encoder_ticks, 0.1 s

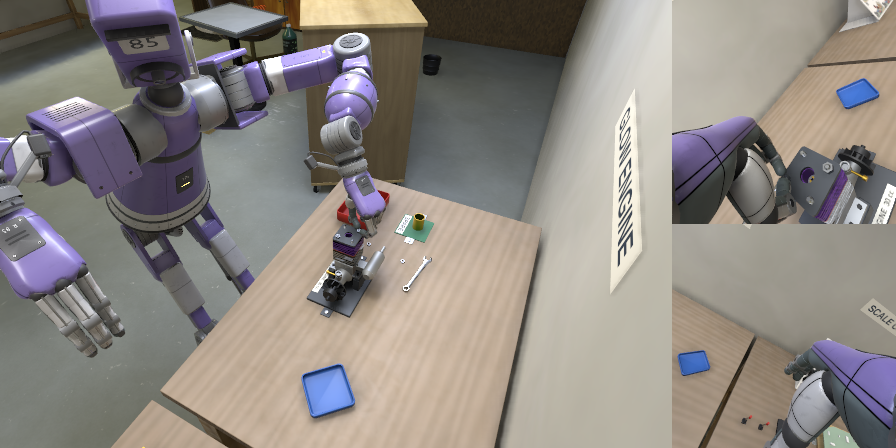R joints 29 113 20 105 106 -71 23, 447 -381 385, 0 0 -100, 100 0 0, 96, tips 15 -12 123, 21 106 124, 4 106 125, -13 107 122. L joints 133 52 -113 119 65 -55 61, 508 133 158, -2 -1 -100, -96 30 2, 0, tips 17 -36 106, 19 -56 108, 6 -45 63, -10 -42 56. Torso joints 441. Base. Camera 876 -426 796, -46 58 -68, 79 61 -1
2381,3338,2270,3239,3253,1241,2304,96,15,-12,123,21,106,124,4,106,125,-13,107,122,3566,2636,766,3403,2787,1419,2737,0,17,-36,106,19,-56,108,6,-45,63,-10,-42,56,441,0,0,2048

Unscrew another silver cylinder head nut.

2378,3337,2270,3239,3252,1243,2303,96,15,-12,123,21,106,124,4,106,125,-13,107,122,3547,2551,786,3420,2712,1198,3106,0,19,-44,102,20,-48,103,6,-44,63,-10,-43,56,442,0,0,2048
